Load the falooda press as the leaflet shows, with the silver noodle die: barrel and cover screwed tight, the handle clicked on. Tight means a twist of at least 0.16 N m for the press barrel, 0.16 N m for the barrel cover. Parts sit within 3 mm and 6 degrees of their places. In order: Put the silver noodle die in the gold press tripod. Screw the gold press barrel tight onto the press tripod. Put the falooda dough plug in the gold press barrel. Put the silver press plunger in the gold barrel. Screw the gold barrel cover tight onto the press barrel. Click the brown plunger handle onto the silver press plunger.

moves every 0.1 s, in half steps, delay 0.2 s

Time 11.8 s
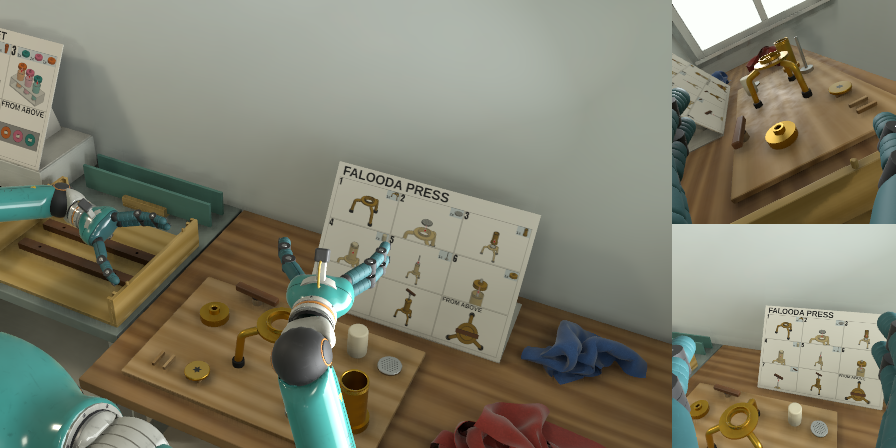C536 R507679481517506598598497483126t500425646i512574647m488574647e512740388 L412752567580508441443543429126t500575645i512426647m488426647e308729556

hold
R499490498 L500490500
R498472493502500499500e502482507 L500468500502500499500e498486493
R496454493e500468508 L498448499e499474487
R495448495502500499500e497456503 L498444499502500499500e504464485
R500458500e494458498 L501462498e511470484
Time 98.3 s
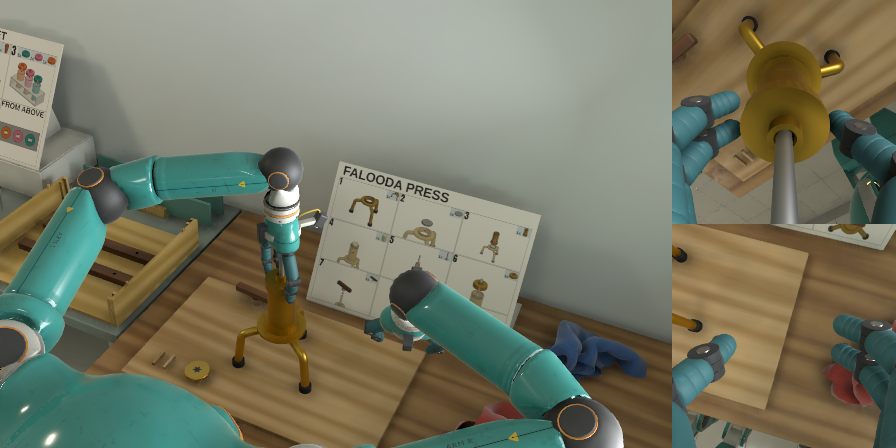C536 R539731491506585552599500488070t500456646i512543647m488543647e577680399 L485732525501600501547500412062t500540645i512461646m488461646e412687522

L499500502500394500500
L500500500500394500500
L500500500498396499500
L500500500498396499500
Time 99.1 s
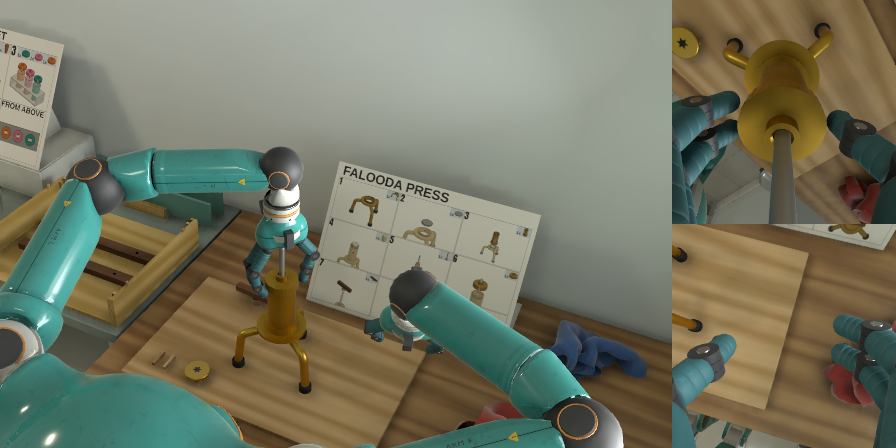C536 R539731491506585552599500488070t500456646i512543647m488543647e577680399 L485732525500600501587499549062t500540645i512461646m488461646e411681520

L499498502498396499500
L500498500500396500500
L500500500500398500500t500496500i500504500m500504500
L500500500498416499500t500495500i500505500m500505500
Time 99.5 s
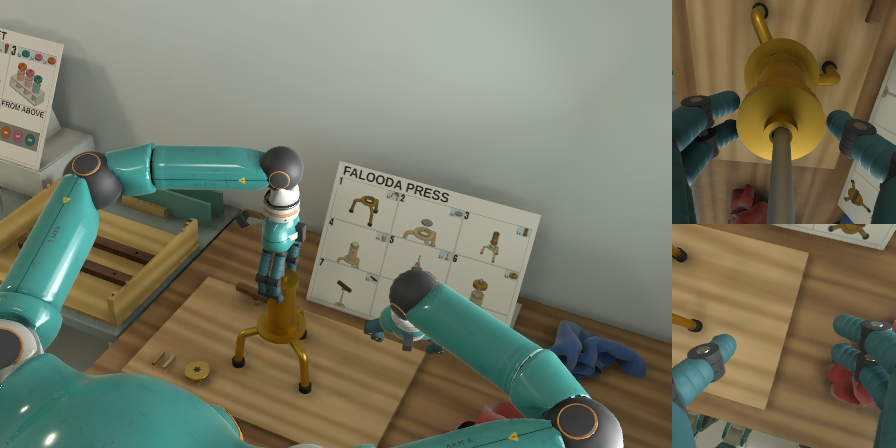C536 R539731491506585552599500488070t500456646i512543647m488543647e577680399 L485732525501600501527499596062t500540645i512461646m488461646e411678519

L500500500498438499500i500505500m500505500
L500500500500466500500t500495500i500501500m500505500
L500500500500488500500t500500501m500500501
Lt500489498i500509499m500508499
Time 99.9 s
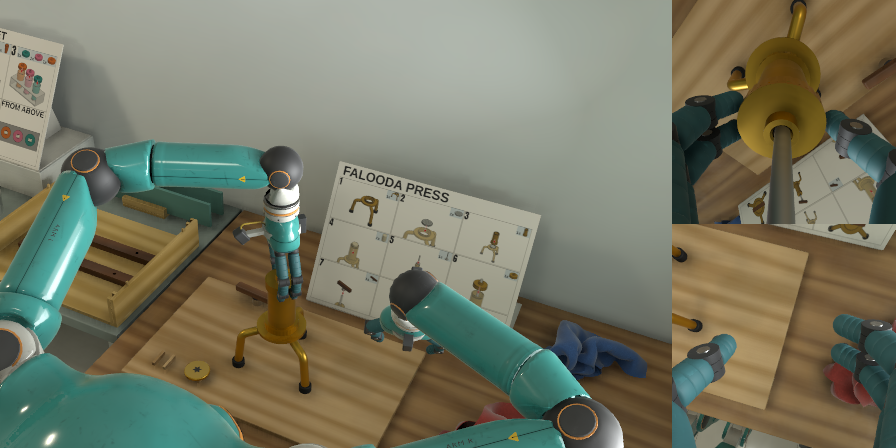C536 R539731491506585552599500488070t500456646i512543647m488543647e577680399 L485732525501600500464500593055t500536645i512464646m488464646e411676518

Lt500477493i500519496m500518496
L500500500500498500500t500468489i500525494m500525493
L500500500500502500500t500470490
L500500500500524500500t500470490i500525494m500525494
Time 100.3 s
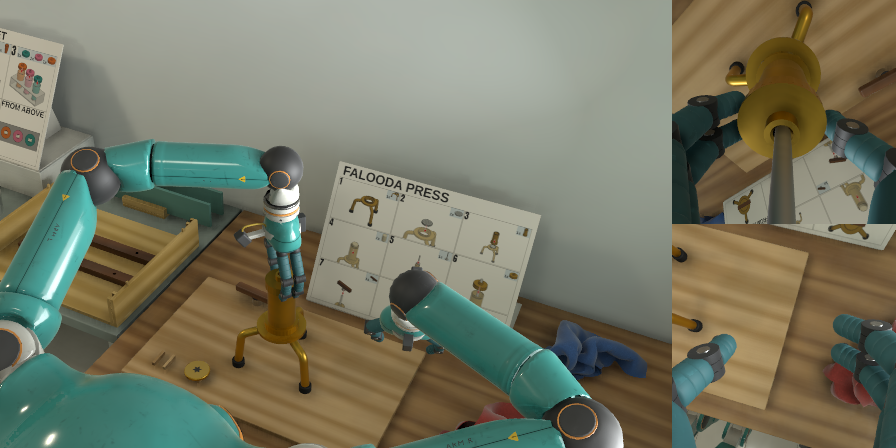C536 R539731491506585552599500488070t500456646i512543647m488543647e577680399 L485732525501600500459500591051t500534645i512466646m488466646e411675518

L500500500500550500500t500471490i500524494m500523494e500500500
L500500500502578501500t500472491i500523494
L500502500502598501500t500473492i500522495m500522495
L500502500502604501500
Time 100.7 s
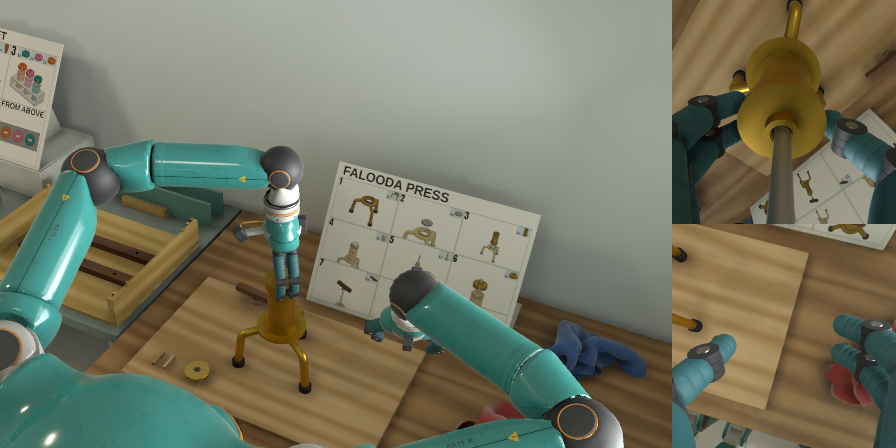C536 R539731491506585552599500488070t500456646i512543647m488543647e577680399 L485732525501600500484500599050t500533645i512466646m488466646e411676518

L499502502502606501500t500474492m500521495
L499502502502606501500
L499502502502606501500
L499502502502606501500
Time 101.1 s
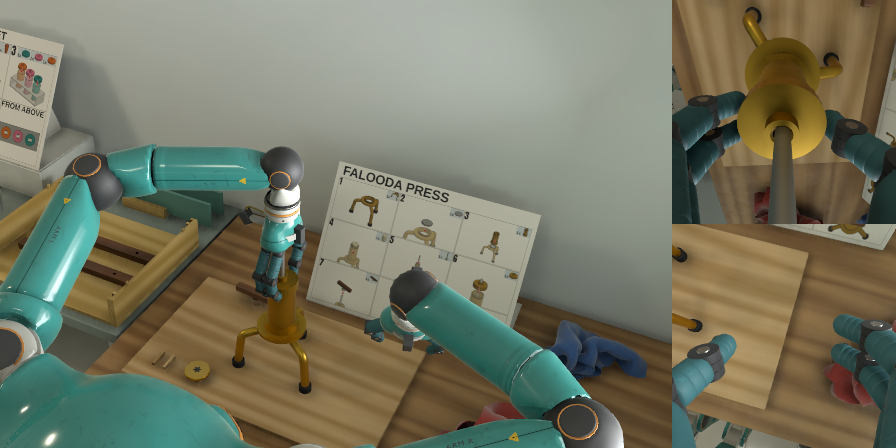C536 R539731491506585552599500488070t500456646i512543647m488543647e577680399 L486732525500600500559499581050t500533645i512466646m488466646e411679520

L499502502502606501500i500521495
L499502504501606498500
L499502504501606498500
L499502504502606499500e497506503
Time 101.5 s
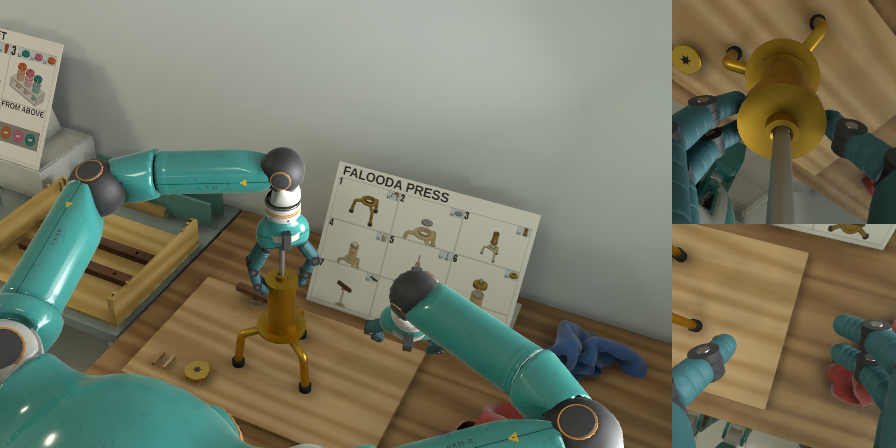C536 R539731491506585552599500488070t500456646i512543647m488543647e577680399 L486732524500600500599500514050t500533645i512466646m488466646e412682521

L499502504502608501500
L499502504502606501500
L499502504501604498500
L499502504501590498500
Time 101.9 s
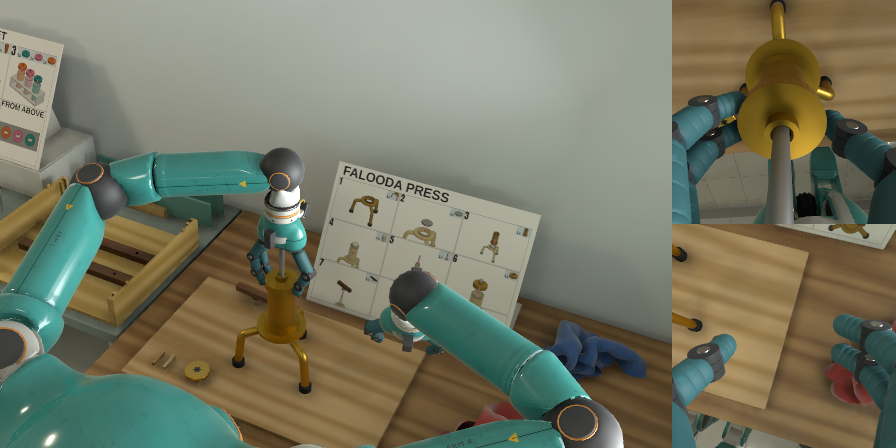C536 R539731491506585552599500488070t500456646i512543647m488543647e577680399 L485732524500600501578501438050t500534645i512466646m488467646e412685521

L501502504500574500500
L501502504500560500500
L501502504500546500500
L501502504500536500500
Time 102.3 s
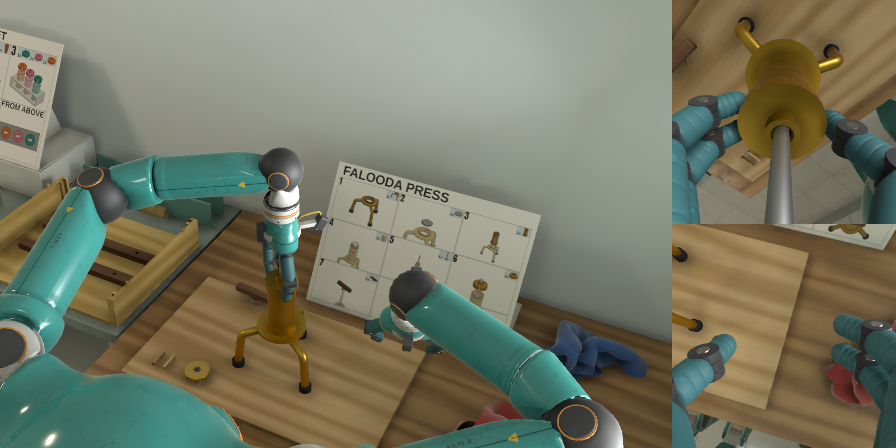C536 R539731491506585552599500488070t500456646i512543647m488543647e577680399 L485732524500600500526500403050t500534645i512466646m488467646e412687522

L501502502501530498500
L501502502501524498500
L501502502500518500500
L501502502500510500500
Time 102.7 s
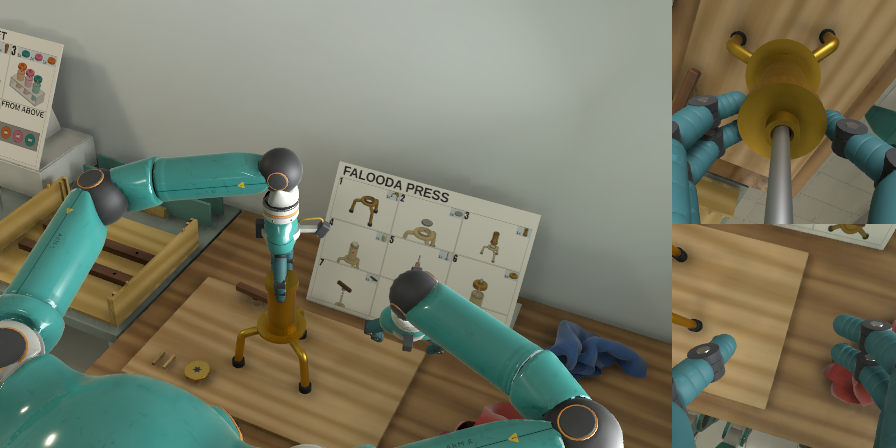C536 R539731491506585552599500488070t500456646i512543647m488543647e577680399 L485732524501600501500501400050t500534645i512466646m488467646e412688522

hold
hold
L501502502500502500500
L501504502500506500500
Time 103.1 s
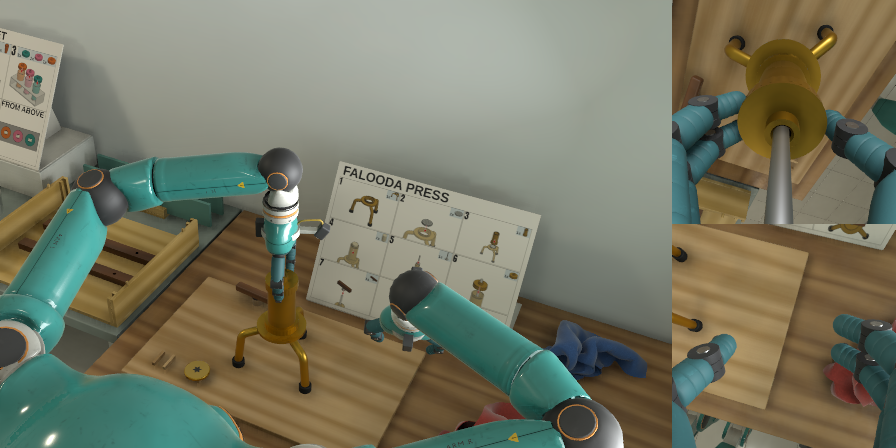C536 R539731491506585552599500488070t500456646i512543647m488543647e577680399 L485732524500600501493501400050t500534645i512466646m488467646e412688522

L501504502500510500500
L501504502500512500500
L501504502500508500500
hold
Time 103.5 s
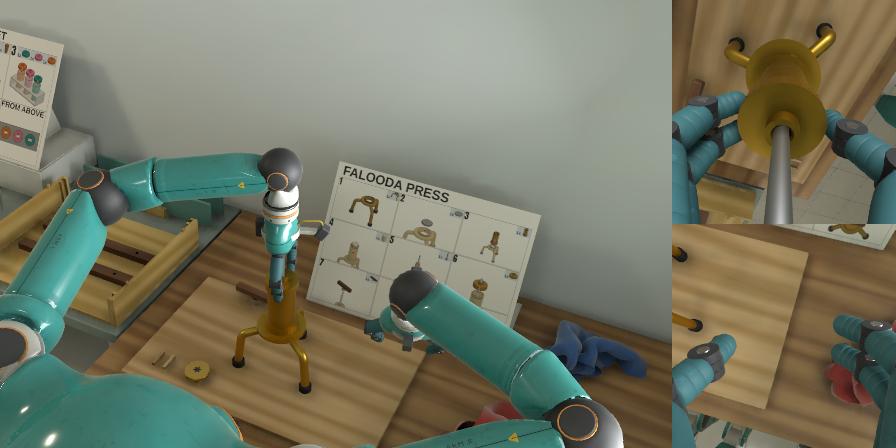C536 R539731491506585552599500488070t500456646i512543647m488543647e577680399 L485732524500600501488501401050t500534645i512466646m488467646e412689522

hold
L499500502
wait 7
L501502502t500481495i500515497m500514497
L501504502500502500500t500495499i500504499m500504499
L501504502t500501500i500499500m500499500
L501504502500502500500t500502500i500498500m500497500
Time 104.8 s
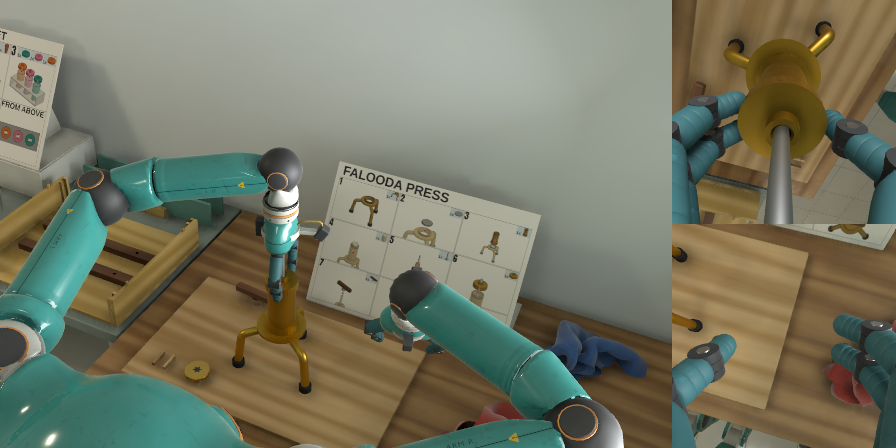C536 R539731491506585552599500488070t500456646i512543647m488543647e577680399 L485732524500600501486501401050t500534645i512466646m488467646e412689522

Lt500502500i500496500m500496500
Lt500503500i500495500m500495500
L500494500t500507500i500494500m500493500
L500486500499500498500t500507500i500495500
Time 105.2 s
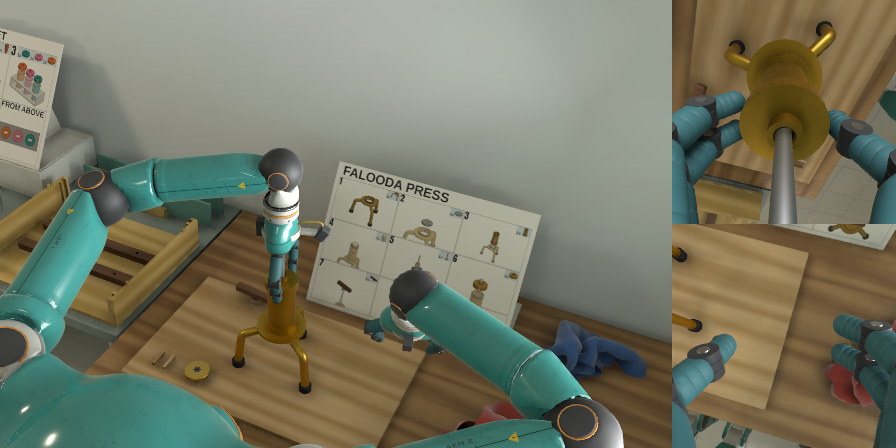C536 R539731491506585552599500488070t500456646i512543647m488543647e577680399 L485733525500600501485501401056t500538645i512464646m488465646e412689522

L498480506499502496500t500504500
L495478517497506495500t500495500i500505500m500505500
L489480530497508495500t500487500i500512500m500512500
L484486543496508493500t500496500i500512500m500512500
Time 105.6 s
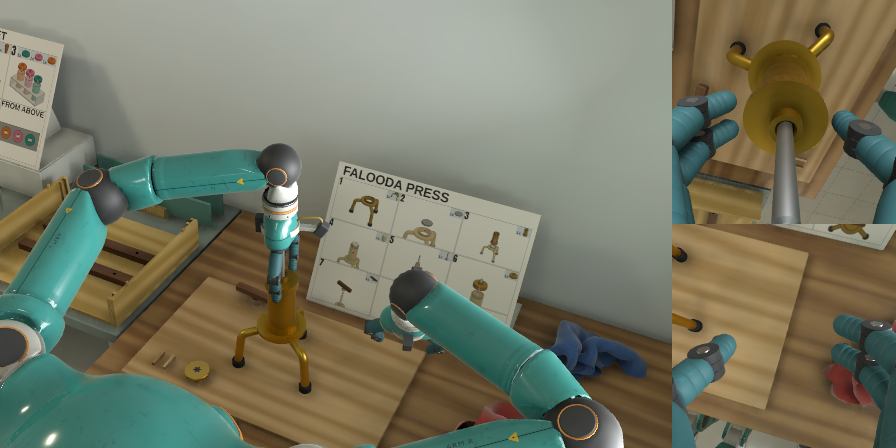C536 R539731491506585552599500488070t500456646i512543647m488543647e577680399 L485730525502600500484500401069t500544645i512458646m488458646e411688522

L479496561496510491500t500499500i500507500m500507500
L475504572497512489500t500492499i500505499m500505499
L472514584495512488500t500479496i500512497m500512497
L469526589495514488500t500468490i500520494m500520494
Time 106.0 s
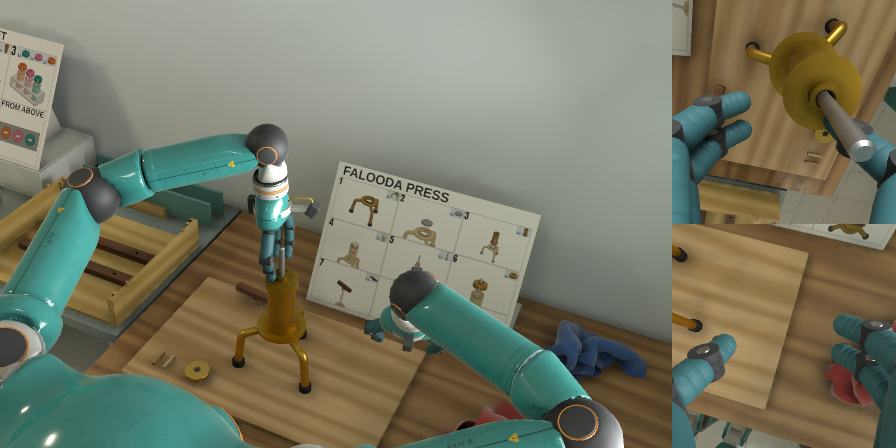C536 R539731491506585552599500488070t500456646i512543647m488543647e577680399 L482727534507600497477498403052t500538645i512469646m488469646e407688523

L469534587497514489500t500471489i500522493m500522493
L472538584497512489500t500507504i500495503m500495503
L476546570497512489500t500518508i500487505m500487505
L482558557497512489500
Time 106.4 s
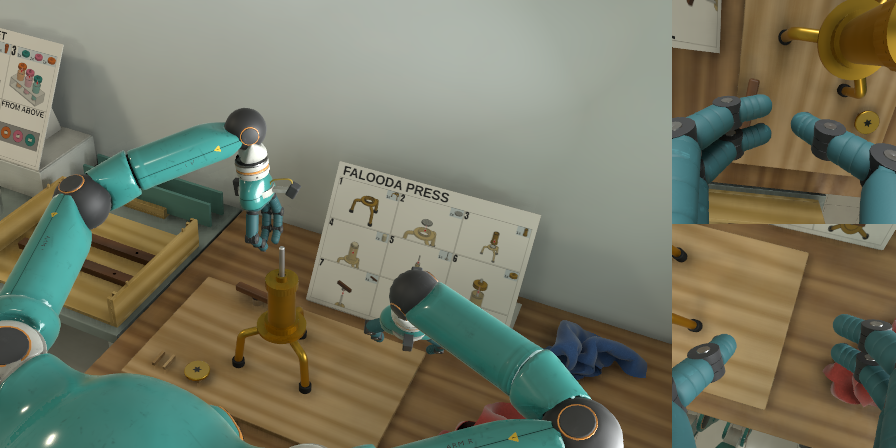C536 R539731491506585552599500488070t500456646i512543647m488543647e577680399 L476732553515599492467497405005t500509637i512487641m488487641e403694525

L486570542499512489500
L490578528499512489500
L493580517499512489500
L498576508499510489500
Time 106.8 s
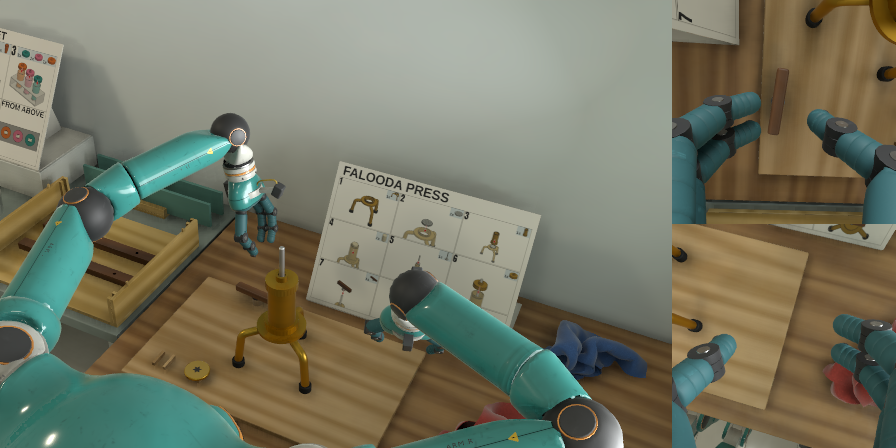C536 R539731491506585552599500488070t500456646i512543647m488543647e577680399 L472744566522597487459497409034t500526645i512475646m488475646e403701526

L500566500498508491500
L501552498498506493500
L500536500499504496500
L500522500
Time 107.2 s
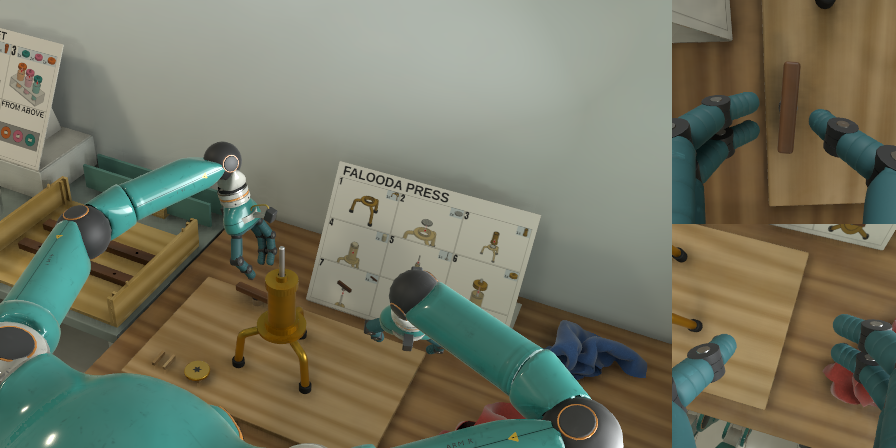C536 R539731491506585552599500488070t500456646i512543647m488543647e577680399 L471761568528595484451499413035t500527645i512474646m488474646e400711526

L500510500
hold
hold
hold
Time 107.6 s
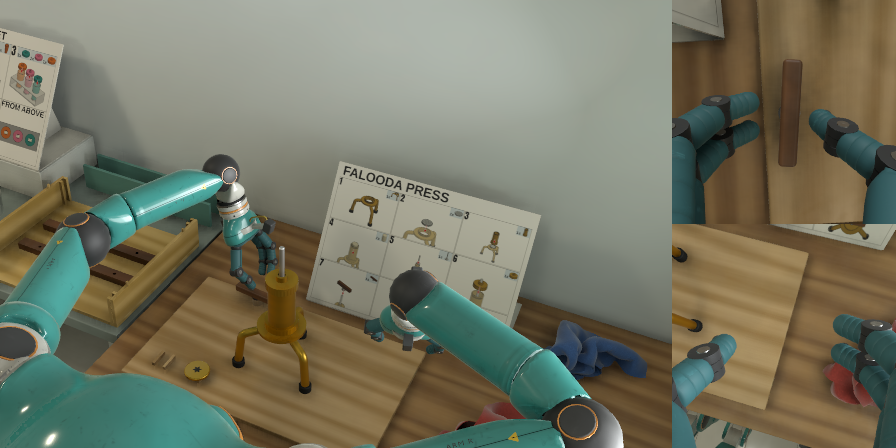C536 R539731491506585552599500488070t500456646i512543647m488543647e577680399 L471766568530594483450500414035t500527645i512474646m488474646e400714526

L498504499500502500500
L498510499t500496500i500503500m500503500
L497518497i500504500m500504500
L497524497500502500500t500496500
L496528499t500497499
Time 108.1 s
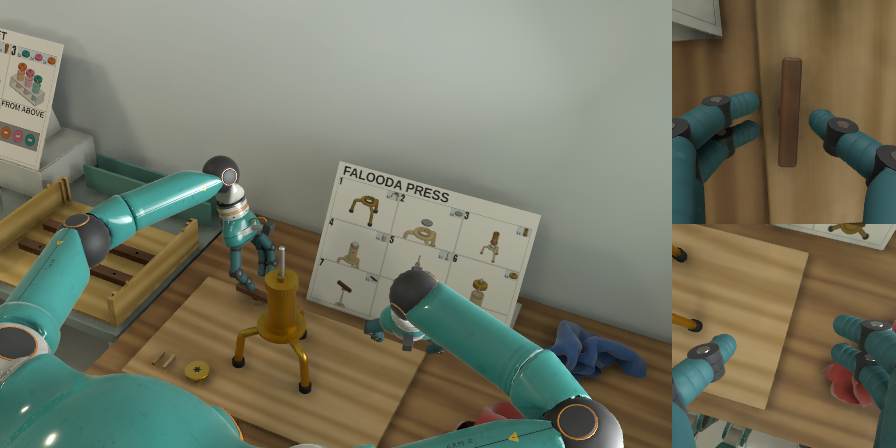C536 R539731491506585552599500488070t500456646i512543647m488543647e577680399 L471767568530594482449500414034t500526645i512475646m488475646e400715526

L497530497t500490497i500507498m500507498
L499528498t500497500i500501500m500501500
L500522500t500493498i500506499m500506499
L499516502t500505502i500502502m500502502
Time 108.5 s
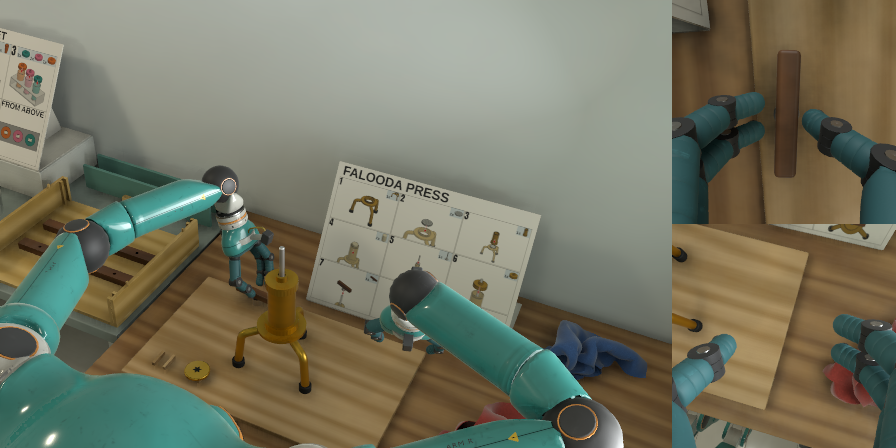C536 R539731491506585552599500488070t500456646i512543647m488543647e577680399 L470773567529594482448500414024t500520644i512479646m488479646e399718526

L499510502i500502501m500502501
L500504500i500503501m500503501
Li500505500m500505500
Li500505500m500505500
